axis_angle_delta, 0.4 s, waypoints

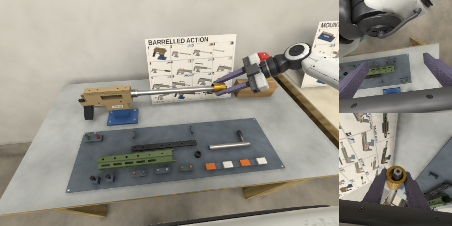R 583 -259 945, 27 70 -66, -92 0 -38, 40. L 166 256 1210, 0 0 -100, 0 100 0, 128. Base. Head -6 51. Camera 146 -8 1345, 63 -6 -78, -10 -99 0

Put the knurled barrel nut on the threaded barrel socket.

right position: -0.1 14.5 0.1; rotation: 0.23 -0.95 0.21 0.2; gripper: 0.0
left position: 0.0 0.0 0.0
